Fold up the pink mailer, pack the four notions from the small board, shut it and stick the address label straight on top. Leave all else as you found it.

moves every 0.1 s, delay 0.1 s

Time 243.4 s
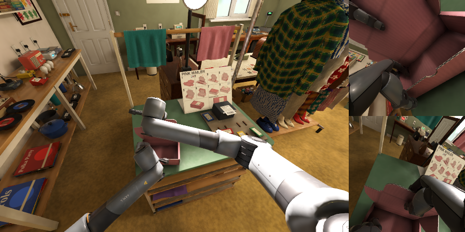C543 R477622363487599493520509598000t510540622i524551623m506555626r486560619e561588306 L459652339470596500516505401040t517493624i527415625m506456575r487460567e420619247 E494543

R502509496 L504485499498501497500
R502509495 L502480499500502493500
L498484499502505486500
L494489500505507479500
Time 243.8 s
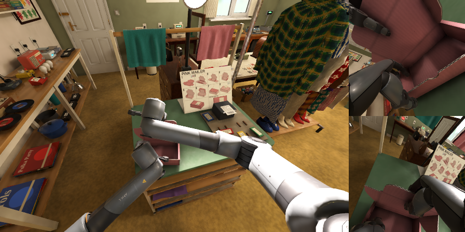C543 R477621360487599493520510598000t510540622i524550623m506555626r486560619e561589305 L460647337475597499515502401040t517493624i527415625m506456576r487460567e420619245 E494543

L490490502506508476500m500500499
L485490504505508475500
L474489510505507473500
L464487515504505472500
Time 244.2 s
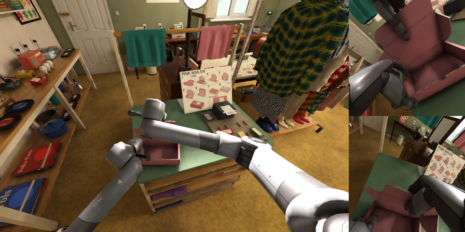C543 R477622360488599493520509598000t509540622i524550623m506555626r486560619e561589305 L457642338509599507504506400040t517492624i527415625m506456575r487460567e412617234 E494543

L459486517504505471500
L459487517504505472500
L463489516503504475500
L470491514502503480500
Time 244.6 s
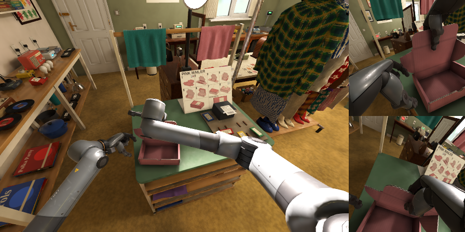C543 R477622360488599493520509598000t509540622i524550623m506555626r486560619e562589305 L443636344549587510499512401040t517492624i527415625m506456575r487460567e401611228 E494543

L483495508501501489500
L495499503500500496500
L500501501500500499500
hold
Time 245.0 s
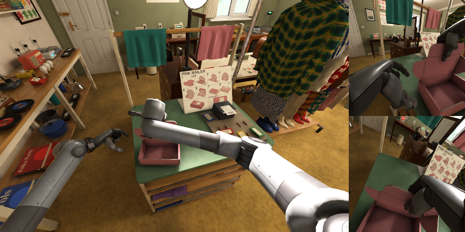C543 R477622360488599493520509598000t509540622i524550623m506555626r486560619e562589305 L435633348565576510499514401040t517492624i527415625m506456575r487460567e397607230 E494543

hold
L504499513
L508497525501500501500
L510496530502500501500
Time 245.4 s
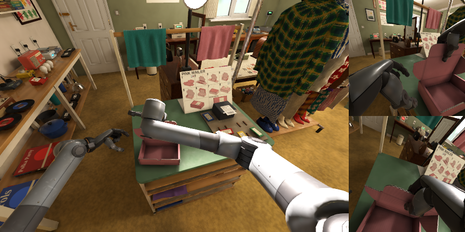C543 R477622360488599493520509598000t509540622i524550623m506555626r486560619e561589305 L436632350565575510499515401040t517492624i527415625m506456575r487460567e397608232 E494543

L511496527502500500500
L519497516
L524499503501500501500
L515501487502500500500
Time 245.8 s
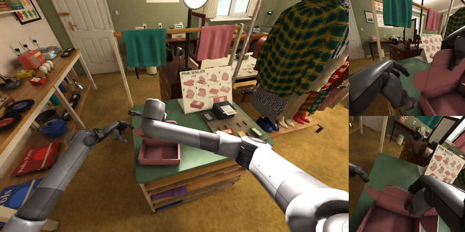C543 R477622360488599493520509598000t509540622i524550623m506555626r486560619e561589305 L441630359565575512498517401040t517492624i527415625m506456575r487460567e400609241 E494543

L501502476503501500500
L497503473505502500500
L502503475507504499500
L509504480507504499500
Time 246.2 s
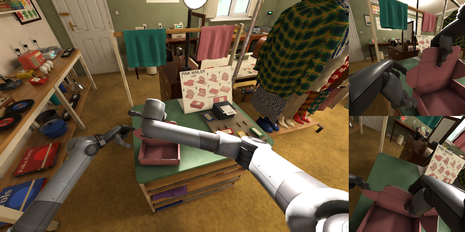C543 R477622360488599493520509598000t509540622i524550623m506555626r486560619e561589305 L444631351564575515497522402041t517492624i527413625m506456575r487460567e400610232 E494543

L514504484507504499500i500504500
R502508501t513531484m500487493r500498500 L518504490507504499500
L521504496507505499500i499504500
L522504502507505499500
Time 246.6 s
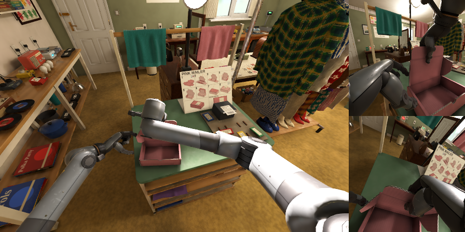C543 R477622360488599493520510598000t509540621i524550623m506555626r486561620e562589305 L449632344566573520492533406041t517493624i527413625m506456575r487460567e401610224 E494543

L521504507508505499500i499504501
L519504511508504499500
L516503514507504499500
L513502517506504499500i500498500
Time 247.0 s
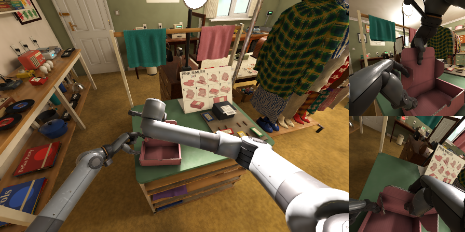C543 R477622360488599493520510598000t509540621i524550623m506555626r486560620e562589305 L458633346568569524487544411038t517493624i527419625m506456575r487460567e403612226 E494543

L510502519505503499500i500496500
L506502513i500495500
L501501504i501493499
L494500491496498501500i501491499
